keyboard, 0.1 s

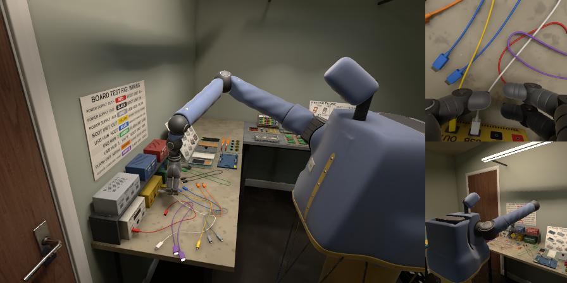R -159 676 950, -1 100 -1, -4 -1 -100, 13, tips 0 -18 157, 15 17 159, -15 17 159. Base. Camera 739, 2 38 92, 100 -5 0

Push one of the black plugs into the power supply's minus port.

> d6 w24 q5 x3 thumb 0 2 -2 index 0 -2 -2 middle 0 -2 -2
